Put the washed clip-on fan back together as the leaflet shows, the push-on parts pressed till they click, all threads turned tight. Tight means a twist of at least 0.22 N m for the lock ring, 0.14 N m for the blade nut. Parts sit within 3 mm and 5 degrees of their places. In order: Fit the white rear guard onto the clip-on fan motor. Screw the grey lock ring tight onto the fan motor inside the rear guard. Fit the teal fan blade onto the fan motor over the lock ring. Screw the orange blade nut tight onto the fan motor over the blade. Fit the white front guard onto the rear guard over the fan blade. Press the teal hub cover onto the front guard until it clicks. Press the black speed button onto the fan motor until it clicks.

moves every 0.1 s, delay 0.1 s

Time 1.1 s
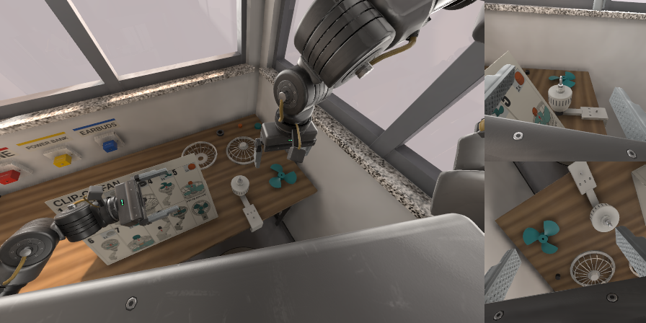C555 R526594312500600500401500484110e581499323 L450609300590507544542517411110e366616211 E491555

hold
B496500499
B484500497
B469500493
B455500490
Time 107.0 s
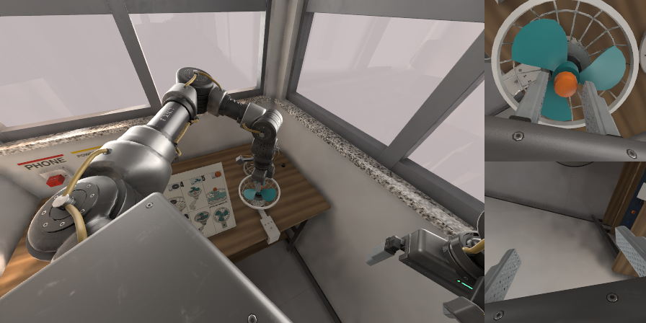C545 R578598263500600500423500564110e623503228 L519642352500600500537500593039e466548368 E540545

hold
L500500499500501501461
hold
L500500500500500500500
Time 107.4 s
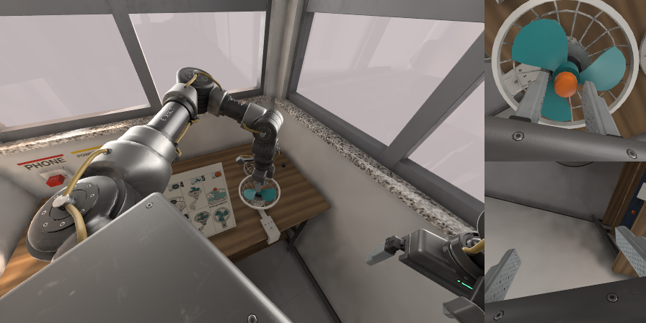C545 R578598263500600500423500564110e623503228 L519642352499600500537500593035e466548367 E540545

hold
hold
hold
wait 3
L499501499
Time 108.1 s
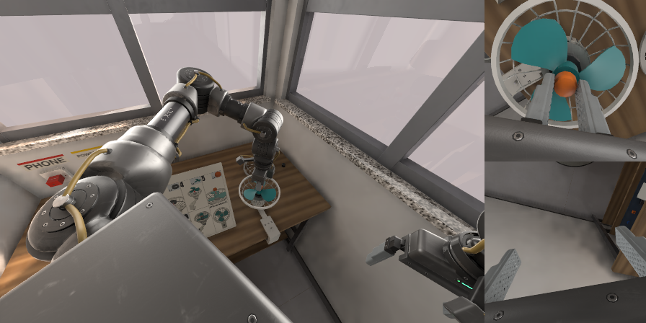C545 R578599263500600500423500564110e623503228 L519642352500600500537500593026e466548367 E540545

hold
L499502499
L499502500500502500500
L499502500500512500500e503497499
L499502500500524500500
L499502500500539500500
L499502500500550500500
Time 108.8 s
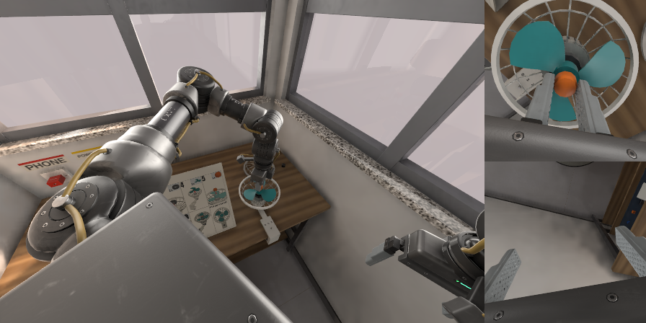C545 R578599263500600500423500564110e623504228 L519642352500600500551500586026e467548367 E540545

L499502500500555500500e502494499
L499502500500556500500
L499502501500556500500
L500502501499556500500e502493499
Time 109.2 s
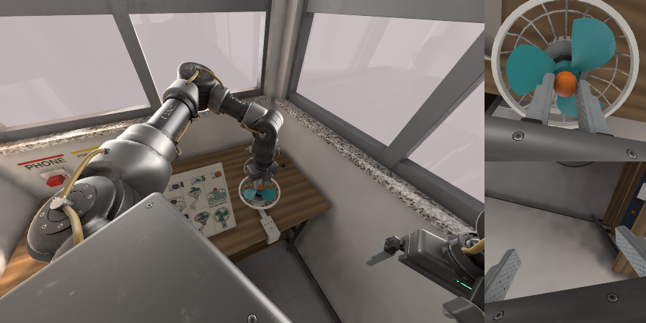C545 R578599263500600500423500564110e623503228 L519642352500600501595500530026e468545367 E540545

L500502501499557500500
L500502501500557500500
L500502501500556500500
L500502501500556500500
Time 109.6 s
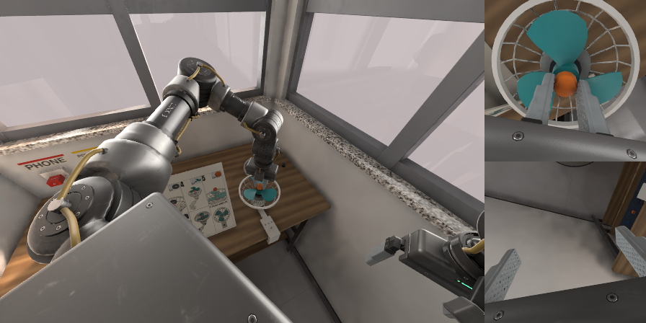C545 R578598263500600500423500564110e623503228 L519642352500600500588500453026e469542367 E540545

L501502501500556500500e503493499
L501502501500556500500
L501502501500556500500
L501502500499556500500
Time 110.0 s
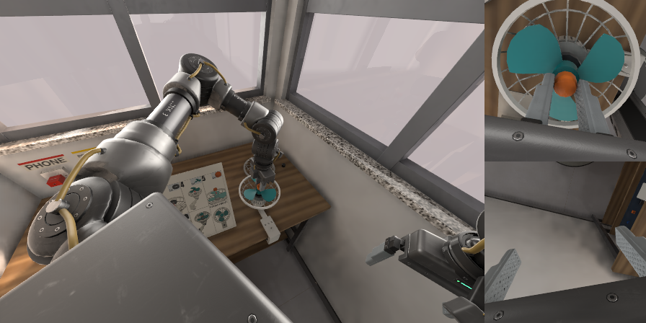C545 R578599263500600500423500564110e623504228 L520642352500600500530500405026e470540366 E540545

L501501500499556500500e500500500
L501501500499556500500
L501501500499556500500
L501501500499556500500
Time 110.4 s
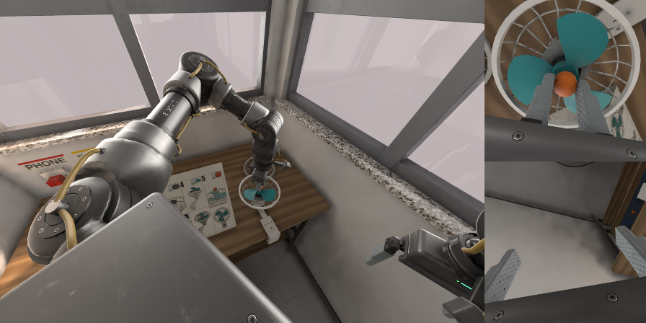C545 R578599263500600500423500564110e623503228 L520642352500600500454500411026e470539366 E540545

L501501499499557500500e499504501
L501501499499555500500
L501501499499547500500
L501501499499535500500
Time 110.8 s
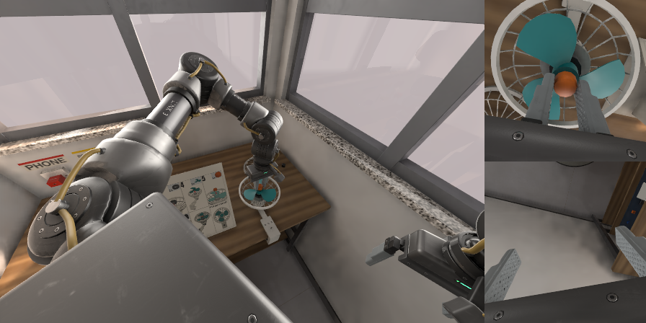C545 R578599263500600500423500564110e623504228 L520643352500600500405500469026e470540366 E540545

L501501499499520500500
hold
hold
hold
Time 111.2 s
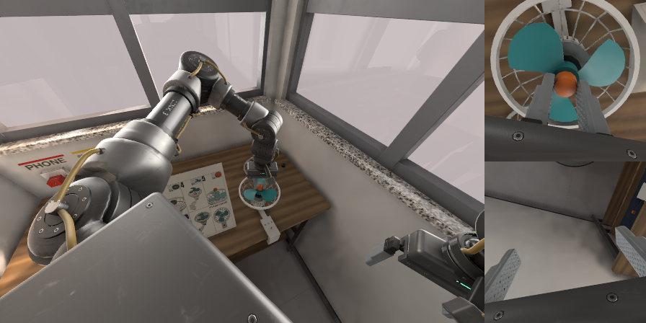C545 R578599263500600500423500564110e623504228 L520643352500600500400500502026e470539366 E540545

L501501499500500500512
hold
hold
hold
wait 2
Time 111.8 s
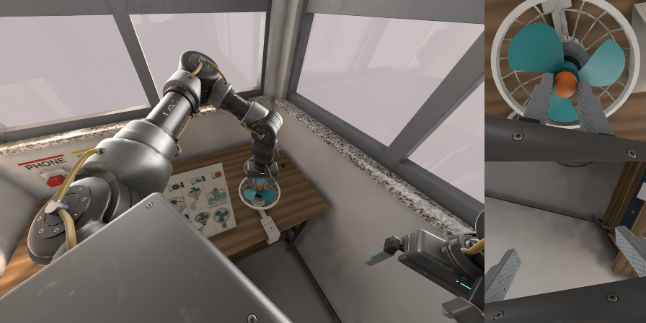C545 R578599263500600500423500564110e623504228 L520643352500600500400500502036e470539366 E540545

hold
hold
L500500500500490500500
L500500500500472500500
L499500500500456500500
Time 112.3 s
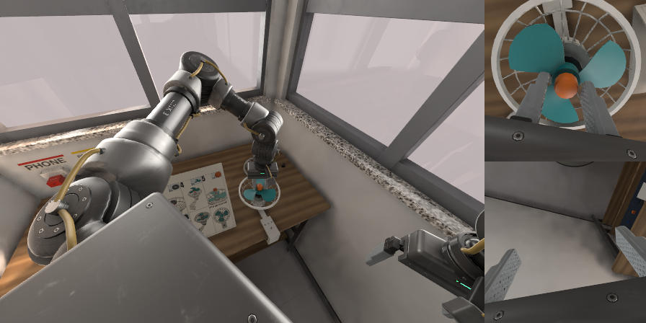C545 R578599263500600500423500564110e623504228 L520643352500600500400500497038e470540366 E540545

L499499500500447500500
L499500500500442500500
L500500500500441500500e498506501
L500500500500441500500
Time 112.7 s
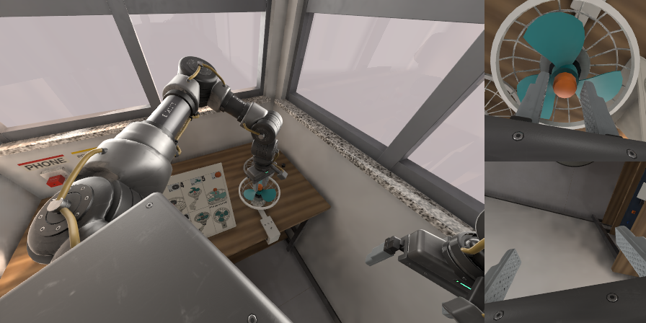C545 R578599263500600500423500564110e623504228 L519643352500600500425500434038e469543366 E540545

L500499500500441501500
L500500500500441501500
L500500500500441500500e497504501
L500500500500441500500
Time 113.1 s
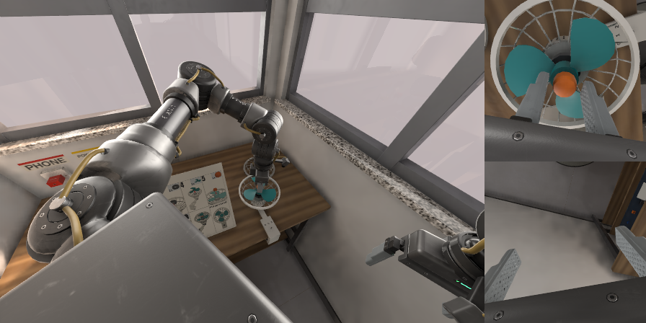C545 R578599263500600500423500564110e623504228 L519643352500600500498500400038e468545367 E540545

L499500500500441500500
L499500500501441500500
L500500500501441500500e498505501
L500499500500441500500
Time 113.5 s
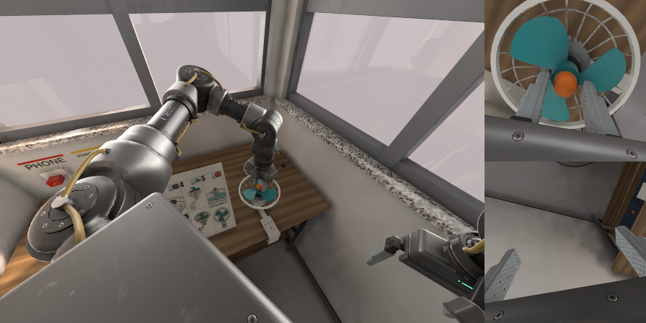C545 R578598263500600500423500564110e623503228 L519642352500600500573500431038e466547367 E540545

L500500500500441500500
L499500500500441501500e499503501
L500500500500441501500e502494500
L500499500500441500500
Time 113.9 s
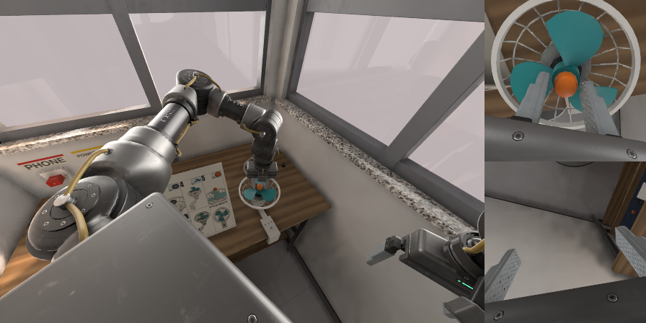C545 R578598263500600500423500564110e623503228 L519642352500600500600500507038e466549368 E540545

L500499500500441500500e499499500
L499500500500441500500
L500500500500441500500e500501500
L499500500500441500500e502495499
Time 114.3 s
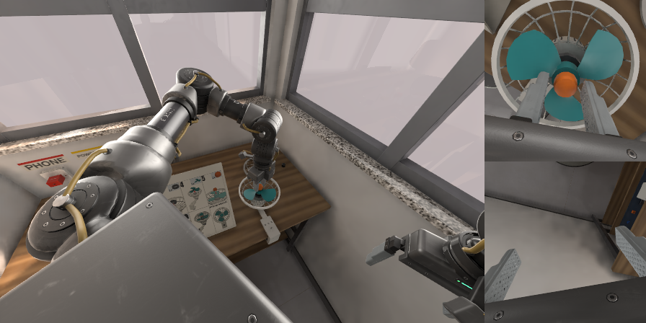C545 R578599263500600500423500564110e623503228 L519642352500600500562500578038e466549368 E540545

L500499500500441501500
L500500500500443501500
L500501499500447500500e499506500
L500500500501461500500
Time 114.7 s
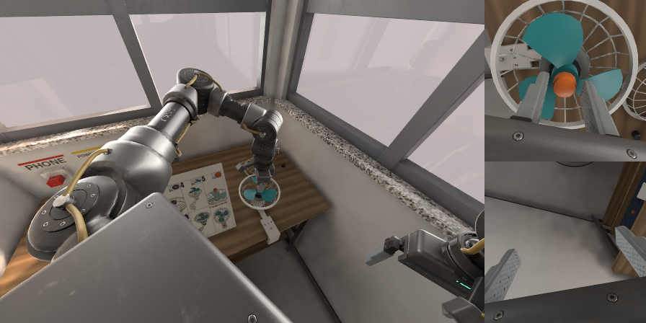C545 R578599263500600500423500564110e623504228 L519643352499600500485500599038e466549368 E540545

L499499500500481500500
L500499500
hold
L500500500500500500500
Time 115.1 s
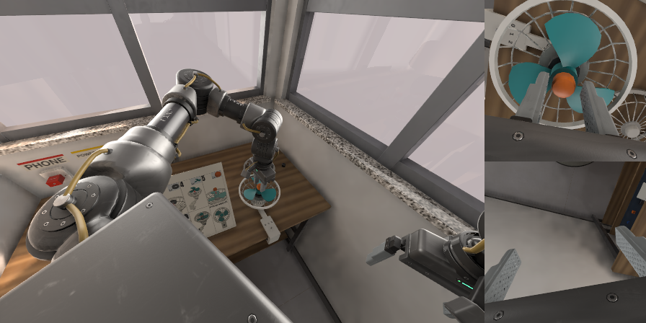C545 R578598263500600500423500564110e623503228 L519642352500600500451500587038e466549368 E540545

L500500500
L500500500500500500462
hold
hold
hold
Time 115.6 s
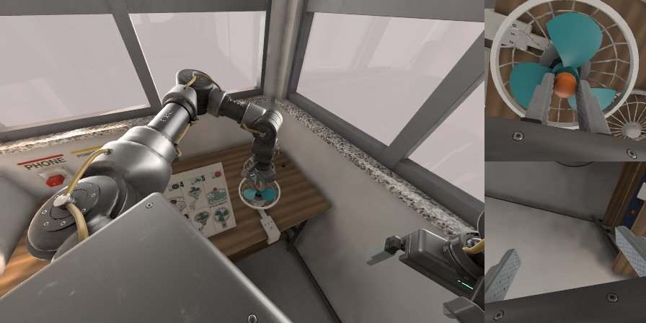C545 R578598263500600500423500564110e623503228 L519642352500600499451500587026e466549368 E540545

L499500501500507500500
L499500501501518500500
L499500501501533500500
L499500501500546500500e503493499
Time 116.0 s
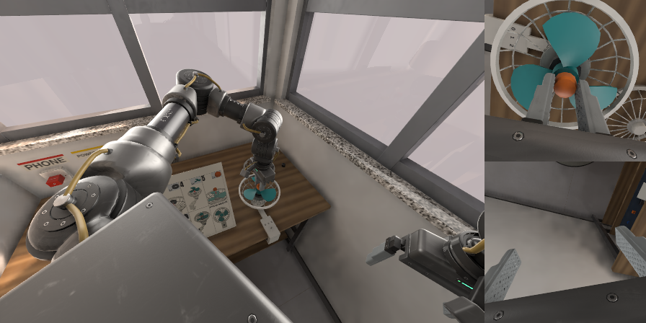C545 R578598263500600500423500564110e623503228 L519642352500600500461500592025e466549368 E540545

L499500500500554500500
L499500500500556500500
L499500500500557500500
L499500500500557500500e502493499
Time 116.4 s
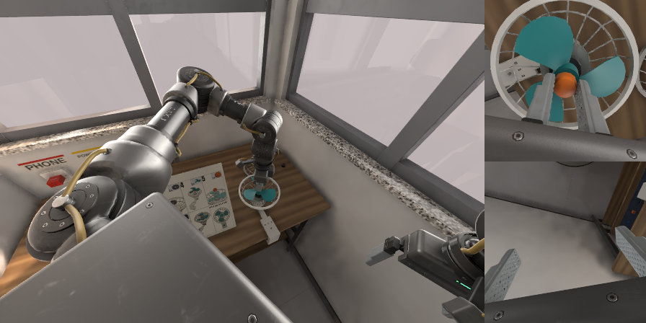C545 R578599263500600500423500564110e623504228 L519643352500600500530500596025e467548367 E540545

L499500500500557500500
L499500500500557499500
L499500499500556499500e501493499
L499500499500556500500
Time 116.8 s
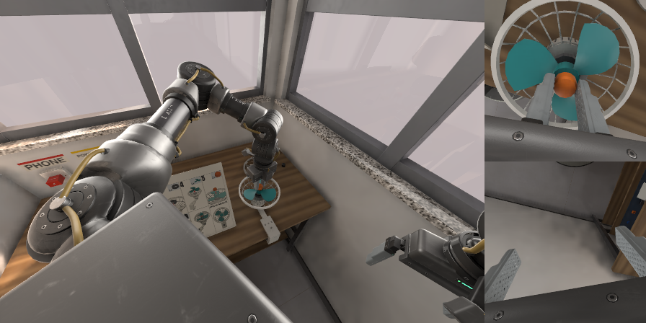C545 R578598263500600500423500564110e623503228 L519642352500600500589500545025e467545367 E540545

L499500499500557500500
L498500499500558500500
L498500499500557500500e501492499
L498500499499557500500
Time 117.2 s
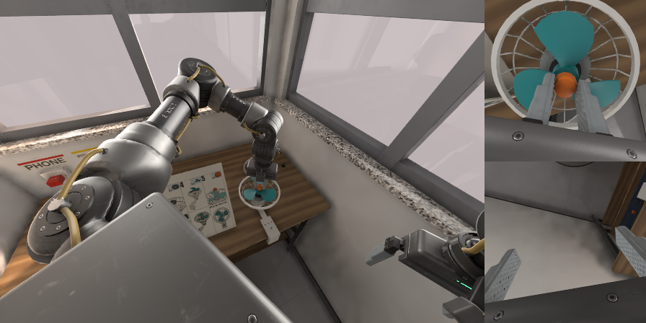C545 R578599262500600500423500564110e623503228 L519642352500600501595500467025e469543366 E540545

L498500499499556500500
L498500499499557500500e501493499
L498500500499557500500
L497500500499557500500e496501501
